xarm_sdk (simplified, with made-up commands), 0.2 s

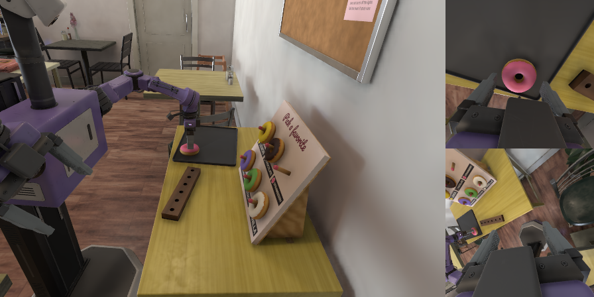R 339 -394 372, 36 32 -88, -20 -89 -40, 94. L 419 369 66, 1 0 -100, 17 -99 0, 94. Camera 594 -702 658, -2 87 -50, 100 5 5
right.set_servo_cartesian([339.3, -393.8, 371.9, -155.3, -15.1, -19.5])
right.set_gripper_position(850)
left.set_servo_cartesian([419.0, 369.0, 65.7, 179.8, -0.6, 9.6])
left.set_gripper_position(846)

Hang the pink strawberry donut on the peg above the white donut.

right.set_servo_cartesian([339.5, -394.0, 371.8, -155.3, -15.1, -19.6])
left.set_servo_cartesian([417.9, 369.4, 53.6, 180.2, 0.0, 9.6])
